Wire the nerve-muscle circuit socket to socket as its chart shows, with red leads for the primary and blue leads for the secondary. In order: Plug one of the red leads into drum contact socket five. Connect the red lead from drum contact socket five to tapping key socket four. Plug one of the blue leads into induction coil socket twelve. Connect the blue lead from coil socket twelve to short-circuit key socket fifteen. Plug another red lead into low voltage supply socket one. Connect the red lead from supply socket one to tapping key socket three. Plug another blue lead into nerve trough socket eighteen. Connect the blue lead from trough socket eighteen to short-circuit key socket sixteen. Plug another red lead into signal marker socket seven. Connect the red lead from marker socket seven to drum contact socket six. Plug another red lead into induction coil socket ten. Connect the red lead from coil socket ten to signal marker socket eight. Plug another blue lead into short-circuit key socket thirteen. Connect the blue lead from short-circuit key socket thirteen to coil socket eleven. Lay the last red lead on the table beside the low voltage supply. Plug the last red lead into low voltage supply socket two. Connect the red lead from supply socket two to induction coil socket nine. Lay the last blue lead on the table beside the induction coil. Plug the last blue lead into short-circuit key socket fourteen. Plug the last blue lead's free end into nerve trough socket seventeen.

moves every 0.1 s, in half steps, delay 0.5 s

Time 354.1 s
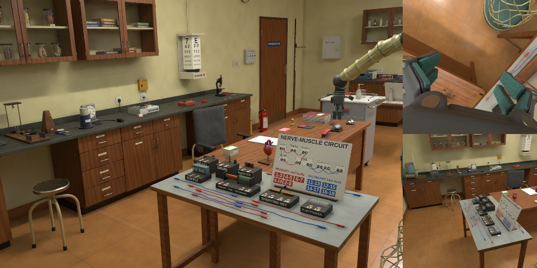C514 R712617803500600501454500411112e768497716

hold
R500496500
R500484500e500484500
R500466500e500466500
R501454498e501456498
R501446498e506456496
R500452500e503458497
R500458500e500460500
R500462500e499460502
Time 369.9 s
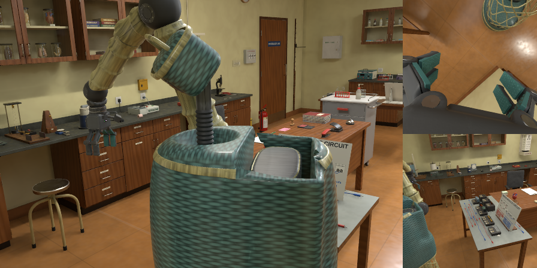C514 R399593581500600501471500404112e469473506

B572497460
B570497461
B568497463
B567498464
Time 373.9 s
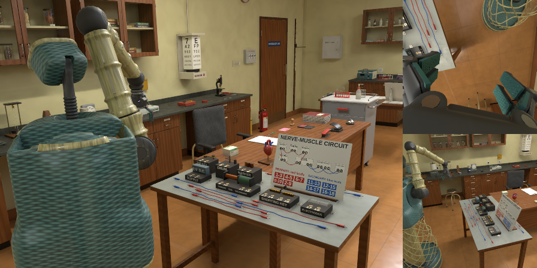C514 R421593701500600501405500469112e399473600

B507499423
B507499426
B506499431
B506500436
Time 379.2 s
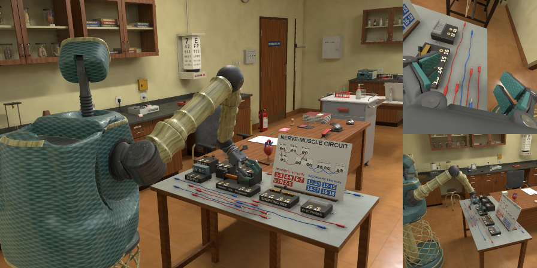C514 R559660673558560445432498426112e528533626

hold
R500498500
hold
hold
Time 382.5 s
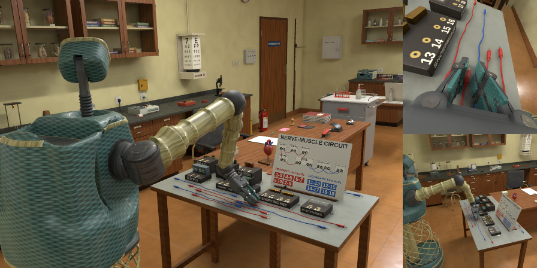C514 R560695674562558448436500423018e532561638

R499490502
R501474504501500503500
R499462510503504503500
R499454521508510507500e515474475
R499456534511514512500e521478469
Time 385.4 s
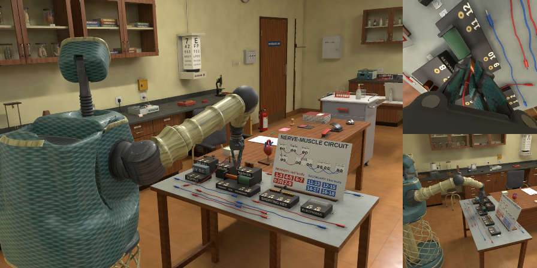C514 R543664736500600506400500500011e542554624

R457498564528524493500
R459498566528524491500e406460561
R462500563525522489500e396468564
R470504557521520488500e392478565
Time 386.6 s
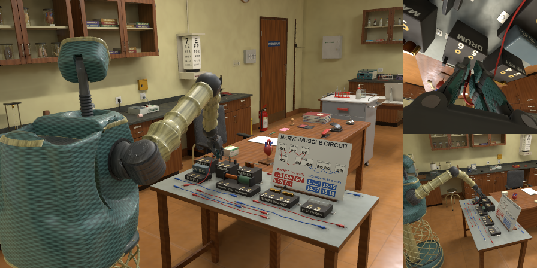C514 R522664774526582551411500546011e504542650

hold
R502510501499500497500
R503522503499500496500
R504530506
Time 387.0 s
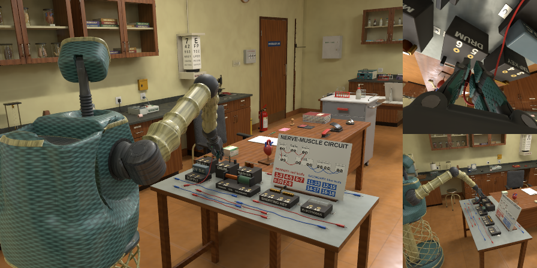C514 R522665776527581552412500547011e503544652

R503530503
R503524499
R501516498
R497510501
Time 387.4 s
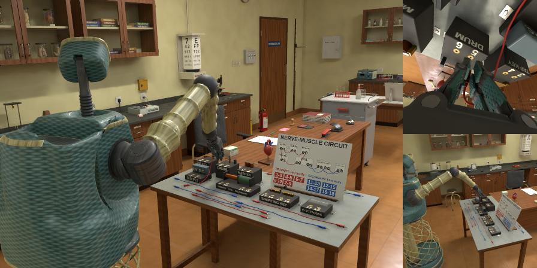C514 R523667776528581552411501547011e502544652

R497510501
R500506500498500499500
hold
hold
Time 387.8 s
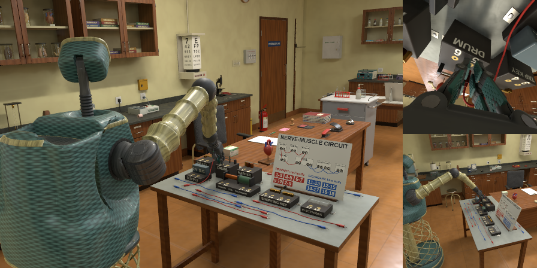C514 R524673776529581552412502547011e500548655

R500502500495500503500
R500502500487500506500
R501502498479500512500
R501502496474500514500
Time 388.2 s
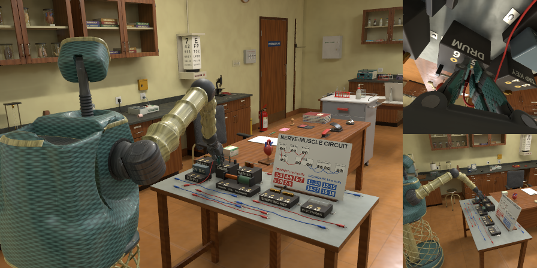C514 R523674777529581551412502547011e499549656

R501504496471500516500e552562490
R501504496471500516500
R501510496479500512500
R501518496487500508500
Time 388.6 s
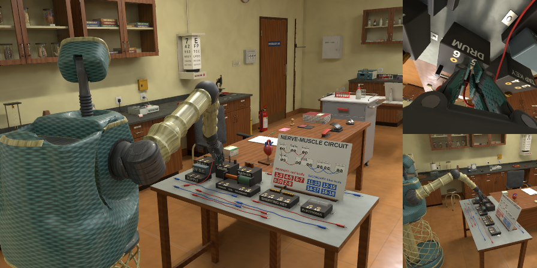C514 R523674777527584546412503547011e503551655

R499524496
R501528498
hold
hold
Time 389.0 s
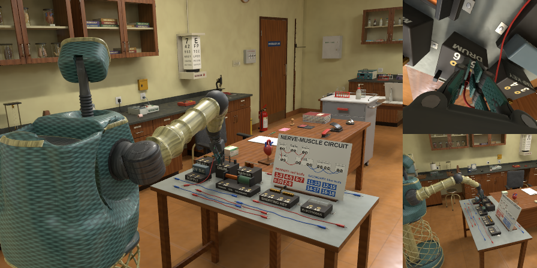C514 R523674777518594529411502546011e513563653

R501518496
hold
R501516496
R501506496
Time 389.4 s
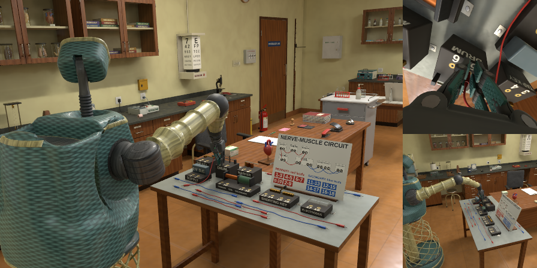C514 R523675777516595528411502546011e514567654

R501498496
R501496496
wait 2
R501496498500502500511
hold
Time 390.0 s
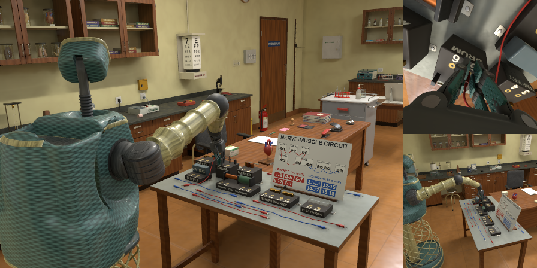C514 R523675777516595527411502546011e514566654

hold
hold
R499496497
R496490494
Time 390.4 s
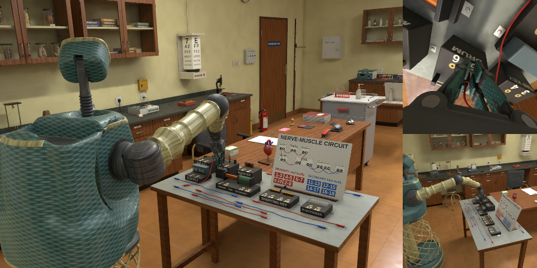C514 R523675777515595526411502546011e514567654

R493476489499500502500
R491462484497502503500
R487446481492506506500
R484436480486512510500e504476489
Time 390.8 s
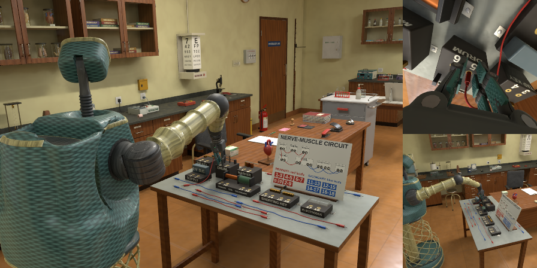C514 R523675776516595526412502547022e514566654

R483426482481516513500e500484494
R486424480478518516500
R484428484475520517500
R480440485475520519500
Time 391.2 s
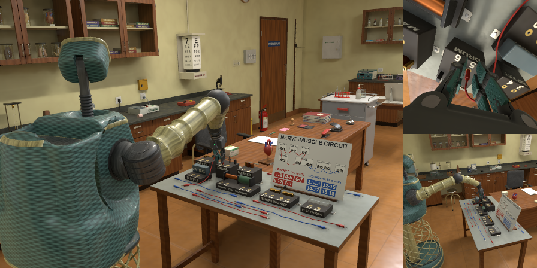C514 R522669774514596524412501548022e515562652

R472464482475520519500
R464490482476520521500
R458516481478522522500
R454536480478522522500
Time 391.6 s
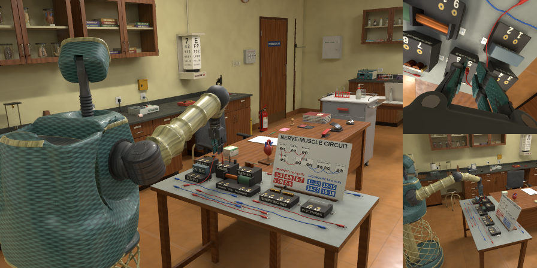C514 R518653770507599510419500558022e514556650

R450544479478520522500
R448548478479520525500
R451546477481522525500e513554506
R453546478483522526500
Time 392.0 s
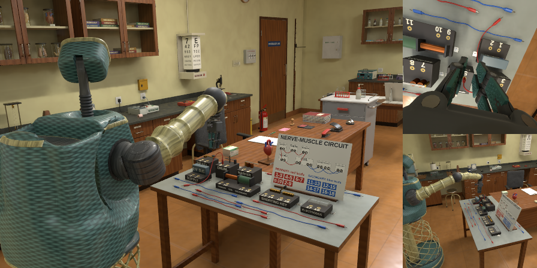C514 R512646766492599492429500570022e511559653

R455546478485522527500
R455548478485520527500
R455546478487520527500
R455548476487522527500
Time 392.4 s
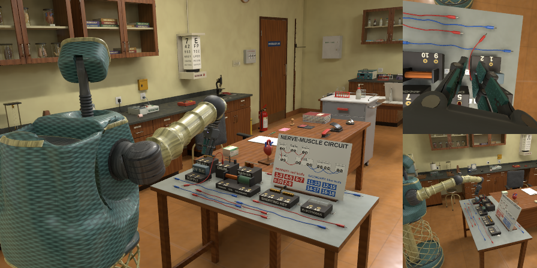C514 R500656762473594480441500581022e510569657

R457546477488522530504
R457548477490520530500
R457550477491520527508e537554477
R460550480494518523500
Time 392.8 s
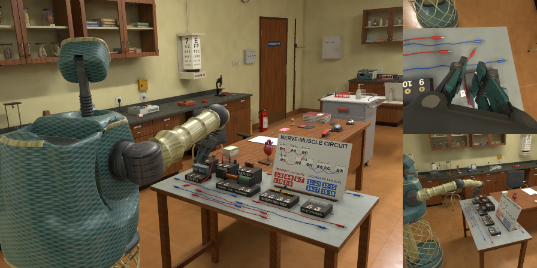C514 R490666757452584475455500589022e514579657

R470548483495514520503
R477544488497510514500
R485536493499506508500
R491524495
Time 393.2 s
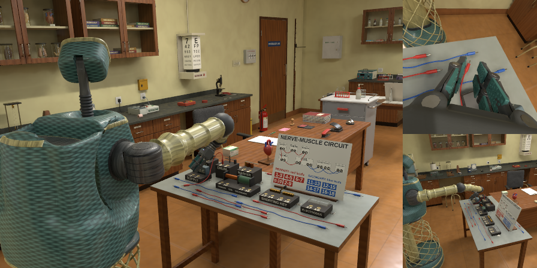C514 R480677752432570478469500595029e520589654

R496512499
hold
hold
R500500500
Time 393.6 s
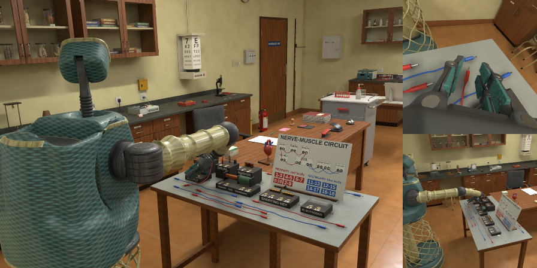C514 R474687749422560483478500598036e525599650

hold
R496502501500500500493
R491508501
R487514500497502501487
R485520501
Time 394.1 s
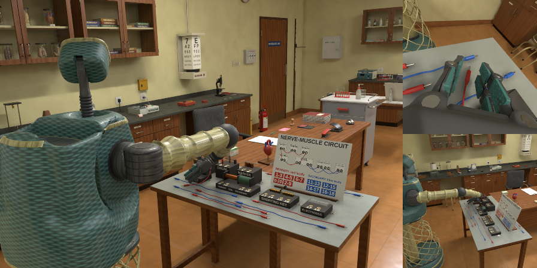C514 R473690748421559483479500598036e525602650

R489522502500500500500
R496520501
R498516499
R498510499
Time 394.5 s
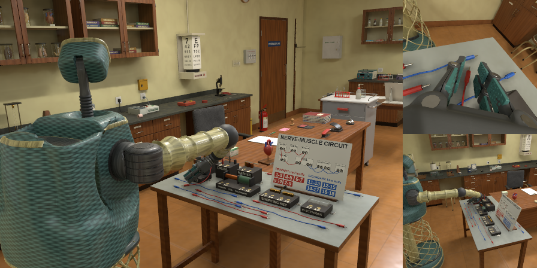C514 R472691748421559483479500598025e524602651

R500506500
hold
hold
R500504500500500500491
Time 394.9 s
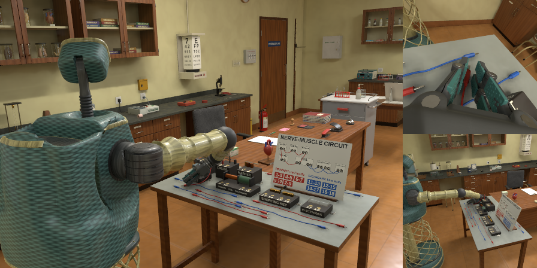C514 R470695749421559483479501598018e522605652

R500504500500500500491
R500504500500500500491
R499504497501500498494
R499504497501500498494
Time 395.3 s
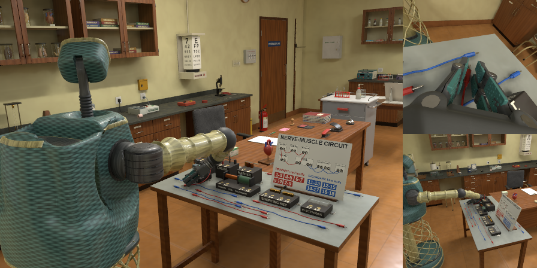C514 R470696749421559483479500598018e522606652

R500504500498500499494
hold
R498498499
R498488499
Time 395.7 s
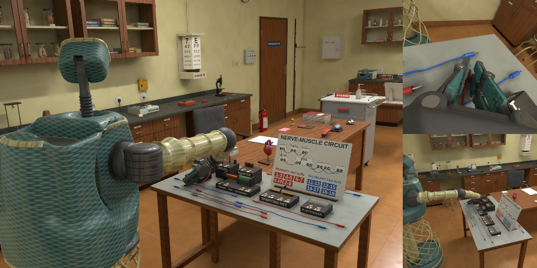C514 R470696749421558483479500598011e522607652

R500472500501500498500
R501460503502498494500e508470496
R504454512504496489500
R506452519504494482500
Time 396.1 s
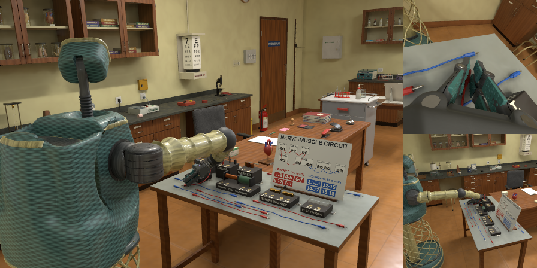C514 R470696749421559483479501598011e522606652

R506458525506492475500
R507464530508490469500
R510468533509488467500
R513472536510488465500
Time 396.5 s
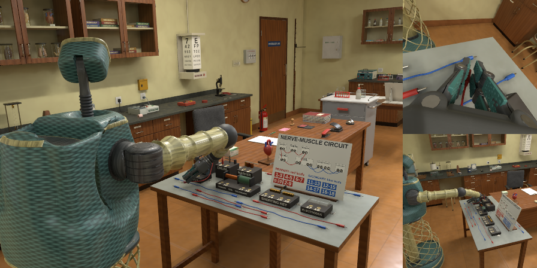C514 R471690749423561483479500598011e523602651

R513476536512490466500
R511476535512490466500
R513476536513488467500
R515478537513488467500e458462513
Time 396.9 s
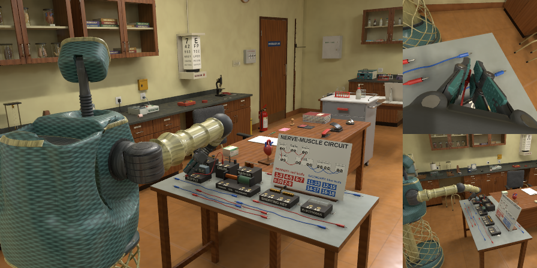C514 R473681755437576482472500596011e518590655

R517478537513488467500
R517478537516488465500
R517478537518490466500
R516480535517490468500
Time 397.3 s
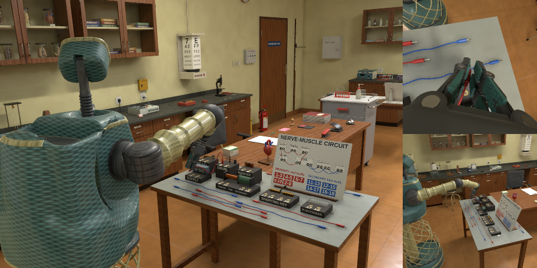C514 R476676763459590484464500593011e508580660

R518482535517488468500
R519482536517488468500
R518482535518490470500
R518480535518490470500e467474504
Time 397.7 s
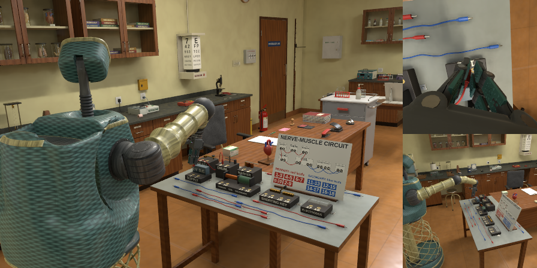C514 R480671771484598492456500590011e498572664

R522482535518490470500
R524486536520488471500
R521488537523488470500
R523490537522490472500
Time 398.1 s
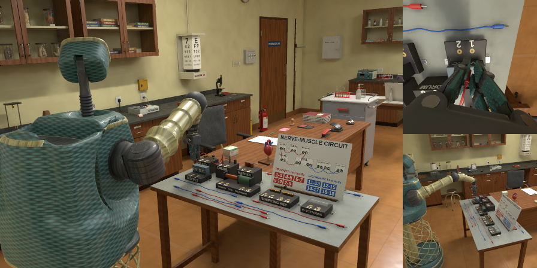C514 R484667779508600504449500586011e489564666

R525498538522490474500
R527506539518490477500
R524516529514492484500
R518518521510496489500
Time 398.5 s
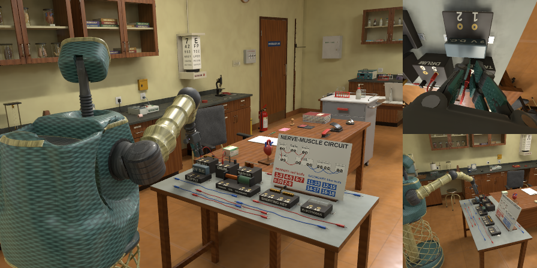C514 R489663787528594520442500581011e482559667

R514516513
R508514507
hold
hold
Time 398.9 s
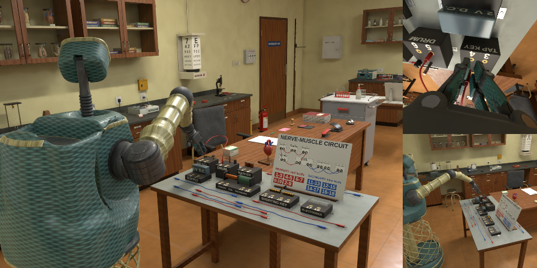C514 R495663796542584535436501577011e473558668

R498498499
hold
hold
hold
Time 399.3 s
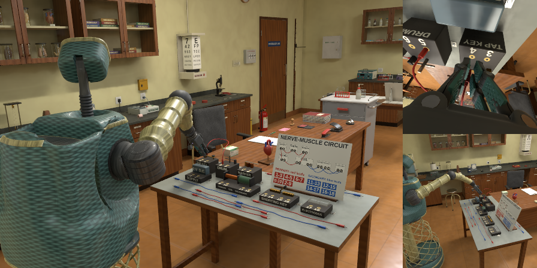C514 R498666798545581538435500576011e471562670

R500510500
R501520503e506518502
R501526503e504524508
R501526503e501520504
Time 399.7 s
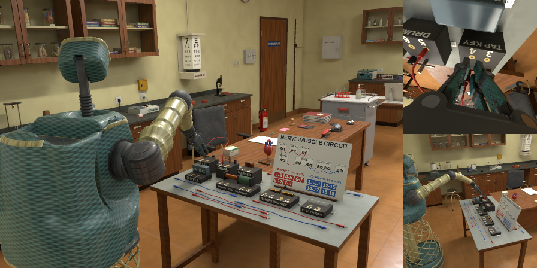C514 R498666798545581538435500576011e471563670

R498522499501500498500e499516504
R498514499e497510503
R500510500
R500508500
